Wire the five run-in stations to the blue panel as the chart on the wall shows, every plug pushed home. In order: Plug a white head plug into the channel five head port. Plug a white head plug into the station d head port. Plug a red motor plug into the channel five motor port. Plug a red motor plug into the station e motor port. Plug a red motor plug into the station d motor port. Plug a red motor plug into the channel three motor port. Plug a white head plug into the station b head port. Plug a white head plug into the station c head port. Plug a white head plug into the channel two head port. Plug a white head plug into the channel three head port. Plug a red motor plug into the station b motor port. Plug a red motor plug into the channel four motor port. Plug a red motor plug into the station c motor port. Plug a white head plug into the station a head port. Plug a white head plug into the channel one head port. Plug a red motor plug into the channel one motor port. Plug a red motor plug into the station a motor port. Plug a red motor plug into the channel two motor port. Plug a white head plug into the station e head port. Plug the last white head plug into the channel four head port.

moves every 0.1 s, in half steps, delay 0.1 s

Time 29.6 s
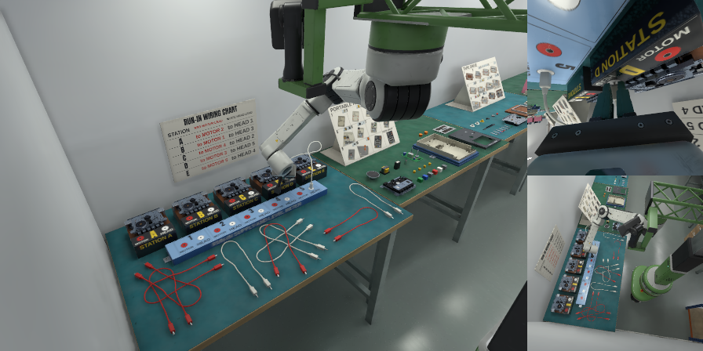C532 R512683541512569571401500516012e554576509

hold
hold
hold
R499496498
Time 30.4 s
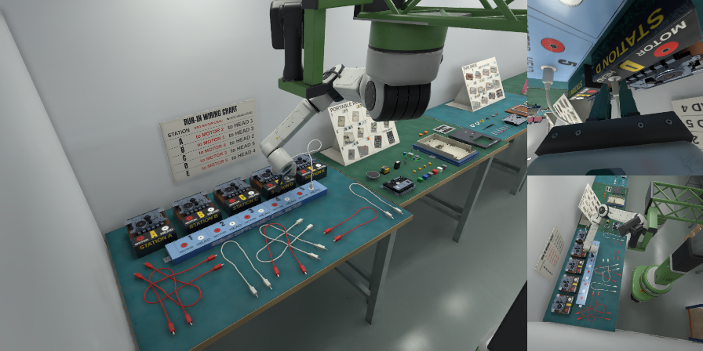C532 R512681540512570571401500516019e555574510

hold
R500500500500500500481
hold
hold
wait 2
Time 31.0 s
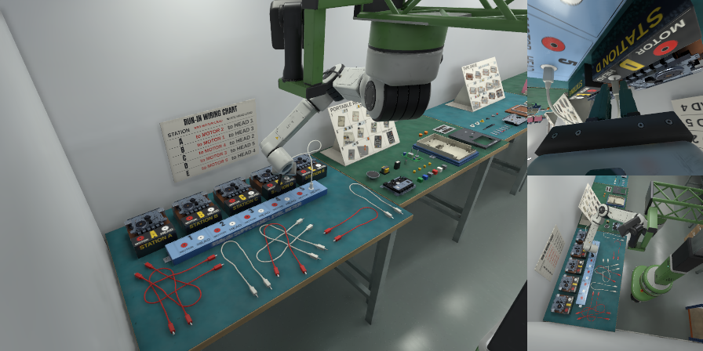C532 R512681540512570571401500516018e555574510

hold
hold
hold
hold
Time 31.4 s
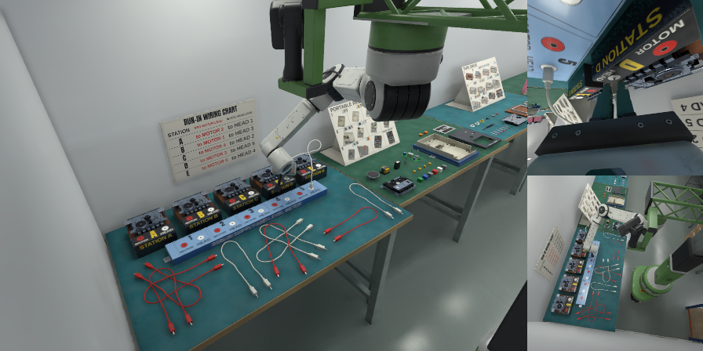C532 R512681540512570571401500516012e555574510

R502506499
R501512502
R501518504498502501500
R502522506494500502500
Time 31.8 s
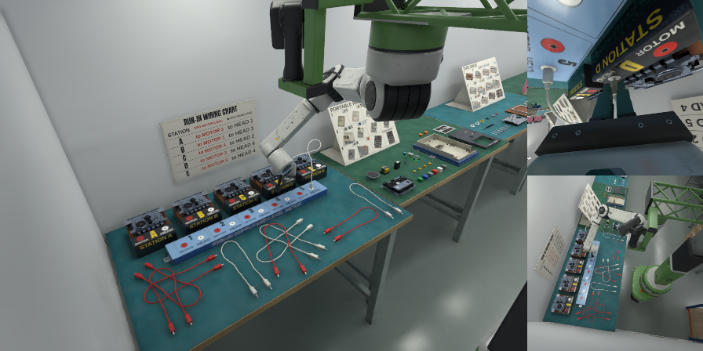C532 R512682540512570571401500517012e555575509

R502518506490500502500
R503512503490500502500
R503512503500500500500
R503512501510500498500
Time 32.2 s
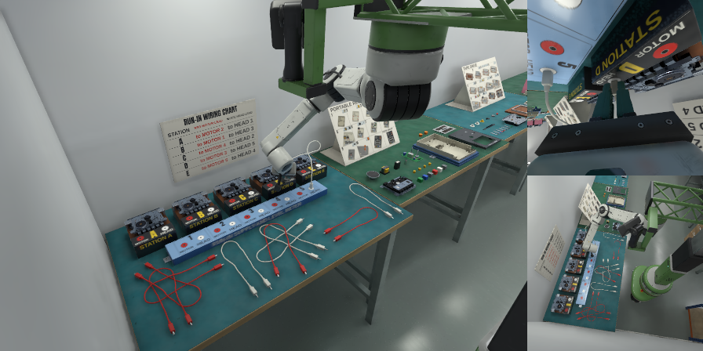C532 R512682541511571569401500516012e555575509

R502508499
R502502499497500499500
hold
hold
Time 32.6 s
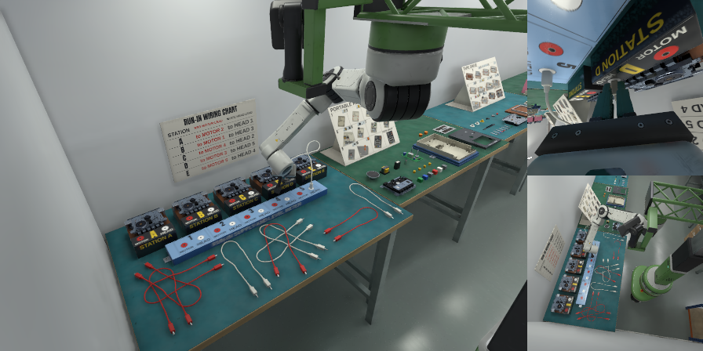C532 R512682541512569571401500516012e554575509

hold
R502502499498500501514
hold
hold
hold
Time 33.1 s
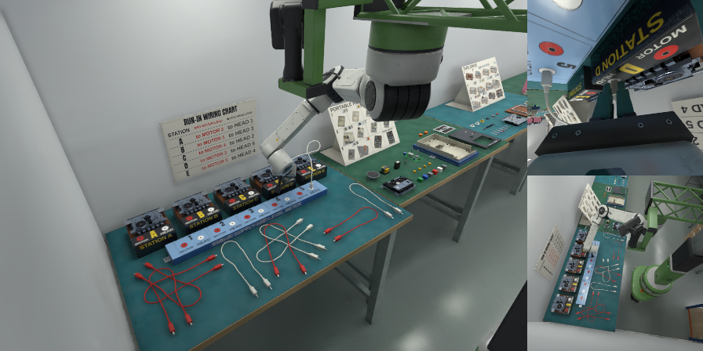C532 R512682541511570571401500516012e555575509

hold
hold
hold
R500494496
R498488490
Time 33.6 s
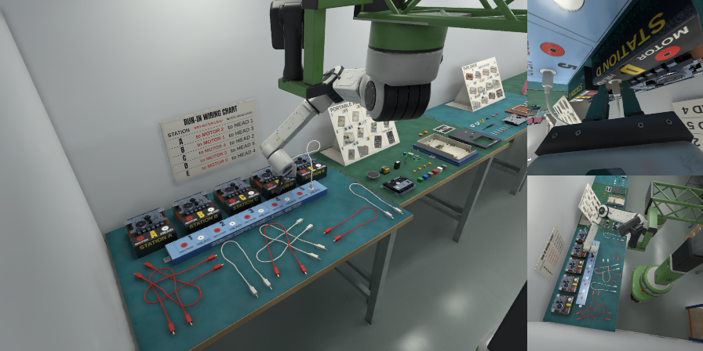C532 R512683540511570571401500516026e555575509

R496472478
R493454464
R492438450
R492430443
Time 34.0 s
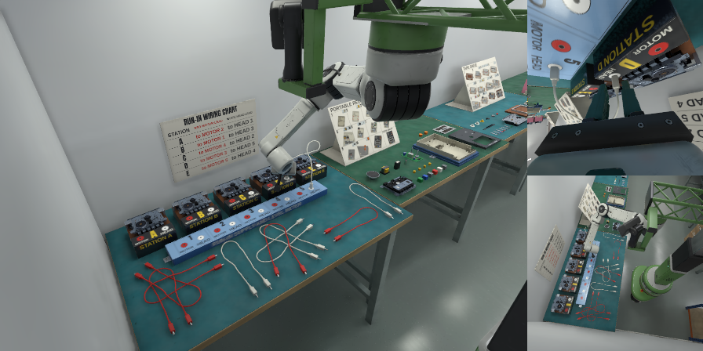C532 R511675534511570571401500516026e555569511

R493430441497502499500
R499438441494506500500e506466504
R513454444484510504500
R528470449472514506500
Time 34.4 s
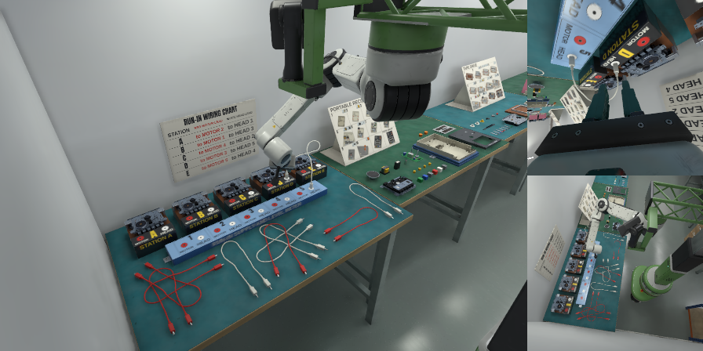C532 R511662522512573568402500518026e557560512

R542486453460518508500
R549496454455520512500
R554500455452522515500
R554500455453524517500
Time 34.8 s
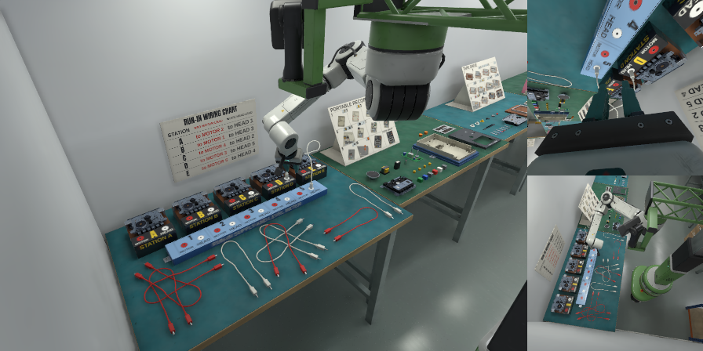C532 R520659511514589543405500531026e576556512

R556500454454524519500
R554504455453524522500e627516468
R549512459453524524500e628530459
R544522464456522525500e618546450
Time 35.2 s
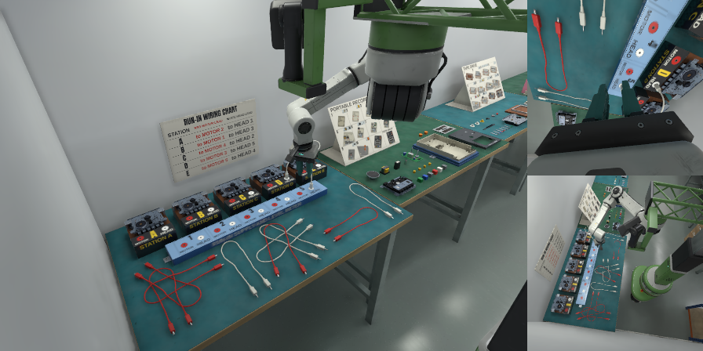C532 R531659502505600509412500547026e601559506

R538536469457522529500
R531548474460524530500
R526558478460524532500
R525562480463522533500
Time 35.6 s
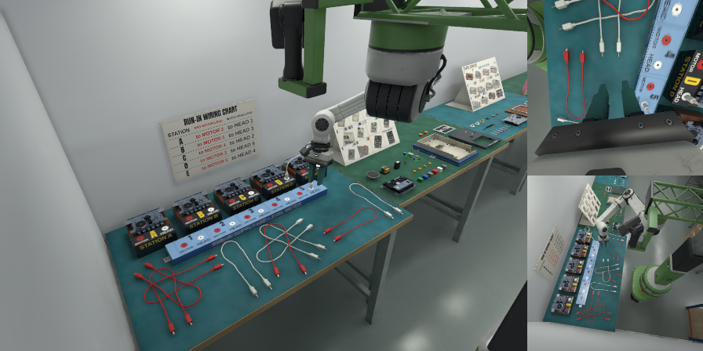C532 R539667495484596479421500561026e622574493

R525564480463522533500
R522562479466522534500
R523560481468522535500
R521554482473520531500
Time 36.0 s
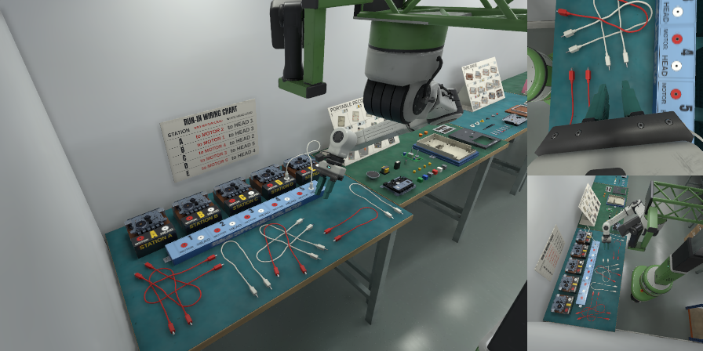C532 R544681491456580460433500574026e631597473

R514540486481514524500
R509526490487508516500
R505512496
R502504499499502503500
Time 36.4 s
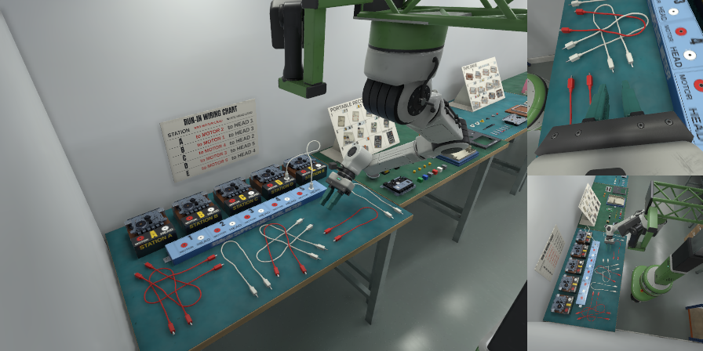C532 R546688489440566455440500580026e631607464

hold
hold
hold
R500500494
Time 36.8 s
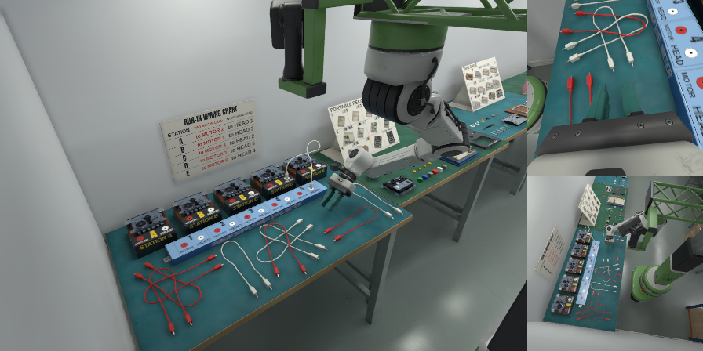C532 R547689489439566455440500580026e631607464

R499502485
R501506468498502501500
R500510447
R500516430497502503500
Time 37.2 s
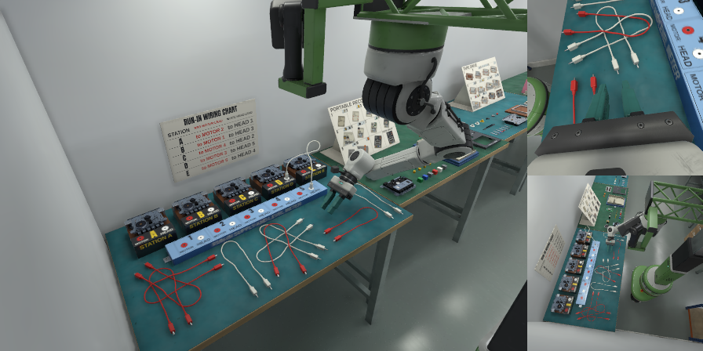C532 R547690482439565455441500581026e633608460

R498520426497502503500
R499522439499502503500
R499524458499502503500
R501526478
